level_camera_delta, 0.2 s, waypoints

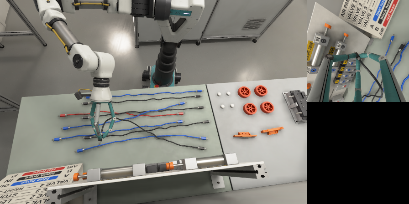R -172 690 124, -4 55 -83, 3 83 55, 8, tips 0 -12 197, 9 6 199, -7 5 199. Base. Camera 904, 6 93 37, 100 -6 0

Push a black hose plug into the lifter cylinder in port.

R518488451496492500554t500529488i448475465m552477465 B500500500
